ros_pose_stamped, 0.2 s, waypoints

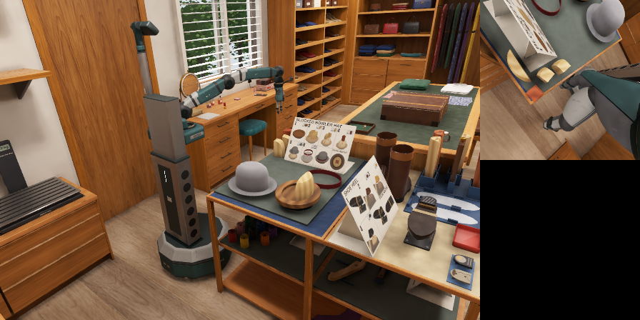R 661 -349 1100, 57 19 -80, -76 -25 -60, 90, tips 15 8 125, 22 106 124, 4 120 123. Base. Camera -1157 -1600 1698, 66 62 -42, 66 -75 -6
pose: {position: {x: 0.6612, y: -0.3495, z: 1.0999}, orientation: {x: -0.769, y: 0.554, z: -0.186, w: 0.258}}
gripper: {position: 0.0898}
thumb: {thumb_x: 0.0149, thumb_y: 0.0080, thumb_z: 0.1245}
index: {index_x: 0.0222, index_y: 0.1056, index_z: 0.1243}
middle: {middle_x: 0.0040, middle_y: 0.1199, middle_z: 0.1229}
base: {forward: 0.0000, left: 0.0000, turn_left: 0.000}

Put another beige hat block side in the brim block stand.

pose: {position: {x: 0.6621, y: -0.3493, z: 1.0994}, orientation: {x: -0.770, y: 0.554, z: -0.185, w: 0.258}}
gripper: {position: 0.0901}
thumb: {thumb_x: 0.0154, thumb_y: 0.0072, thumb_z: 0.1244}
index: {index_x: 0.0221, index_y: 0.1049, index_z: 0.1245}
middle: {middle_x: 0.0040, middle_y: 0.1191, middle_z: 0.1229}
base: {forward: 0.0541, left: -0.0004, turn_left: -0.016}
